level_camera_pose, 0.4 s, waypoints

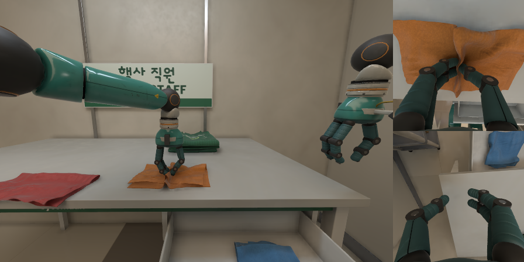R 386 113 325, 0 100 10, -100 0 1, 35, tips 0 -27 146, 12 25 147, -12 25 147. L -89 201 420, -1 100 1, 100 1 0, 0, tips 0 8 146, 12 -8 148, -12 -8 147. Base. Head 0 9. Camera 1021, 0 15 99, 100 0 0
R597528331500600510400500501035t500500500i500500500m500500500 L478550355499600501600501500000t500500500i500500500m500500500 B500500500 E500500

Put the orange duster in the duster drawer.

R597528331500599510400500501035t500501500 L478545355499600501600501500000t500473484i500524487m500520490 E499500
